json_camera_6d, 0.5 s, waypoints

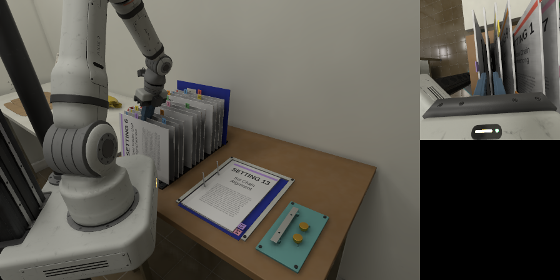R -241 -81 1001, -32 79 52, 64 -22 73, 14. Base. Camera 609, -8 -87 -49
{"arm": {"position": [-0.241, -0.081, 1.001], "rotation": [-0.697, -0.566, 0.440, 0.644, -0.225, 0.732], "gripper": 0.014}, "base": [0.000, 0.000, 0.000]}

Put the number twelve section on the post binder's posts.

{"arm": {"position": [-0.241, -0.082, 1.001], "rotation": [-0.697, -0.566, 0.440, 0.644, -0.224, 0.732], "gripper": 0.000}, "base": [0.000, 0.000, 0.000]}
